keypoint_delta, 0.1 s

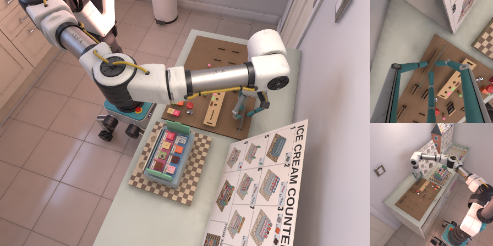R 180 707 422, 0 100 0, -95 0 32, 26, tips 0 -19 200, 17 10 200, -17 10 200. Base. Camera 1615, -3 88 48, 100 4 0

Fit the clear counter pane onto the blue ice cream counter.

R500500500496500501504500498t500504500i497498500m503498500 B500500500
